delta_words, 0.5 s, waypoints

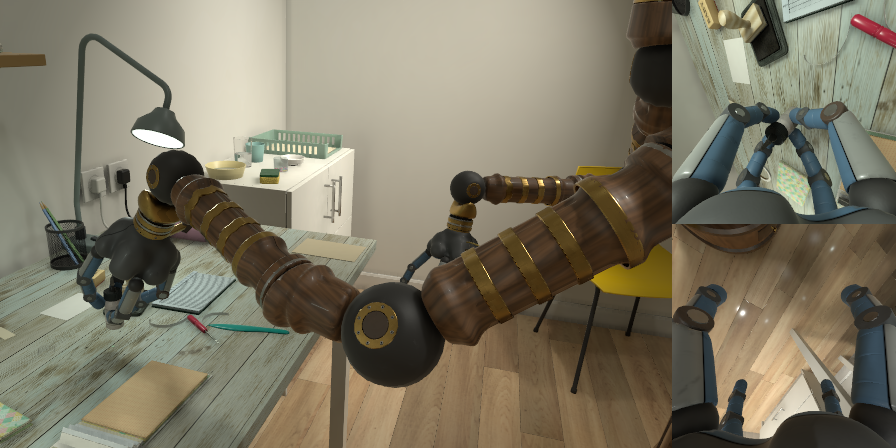R 282 600 1203, -14 98 -13, -87 -6 50, 195, tips 0 -110 179, 109 0 179, 0 109 179, -109 0 179. L -367 440 837, -49 85 21, 83 37 42, 27, tips 0 24 178, 23 1 178, 0 -22 178, -23 0 178. Camera 1275, 1 32 95, 100 -3 0

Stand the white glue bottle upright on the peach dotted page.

R right 0 tipaway 0i500500500r500500500 L right 76 down 2 near 107 tipnear 1 ccw 7 tipright 3 close 15t500494497i491499496m500508496r510500495
